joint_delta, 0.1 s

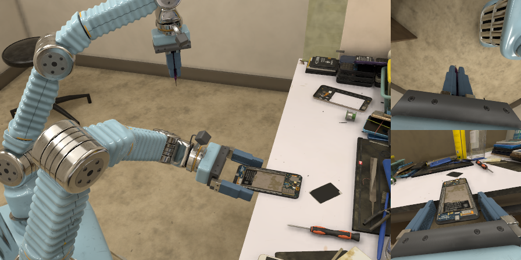R joints -29 18 -6 124 -106 77 -50, 549 -251 0, 69 -69 -22, -71 -71 0, 94. L joints -41 33 -32 50 -3 105 88, 527 118 108, 0 -1 -100, -97 24 0, 7. Torso joints 236. Camera 166 -832 695, 31 72 -62, 90 -44 -6

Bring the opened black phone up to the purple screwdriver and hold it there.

R500504498503493505505500 L500500500500500500500493
